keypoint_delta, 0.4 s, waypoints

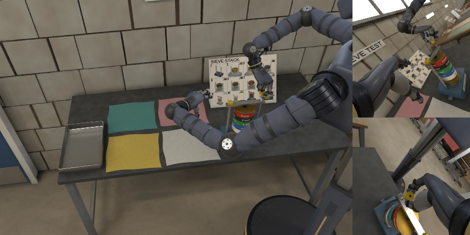R 402 993 1217, 0 100 0, 61 0 -79, 21, tips 14 26 125, 24 60 126, 5 63 125, -10 43 56, -22 42 51. L 101 997 1119, 38 82 43, -54 58 -61, 96, tips 15 12 123, 21 -106 124, 4 -106 125, -13 -107 122, -28 -104 102. Base. Camera 1324, -2 69 72, 100 3 0

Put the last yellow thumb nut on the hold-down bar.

R500503499509500489492500511t501515497i498491497m500493497r500499500l500500500 L501500501500500499499500500i500500500m500500500 B500500500
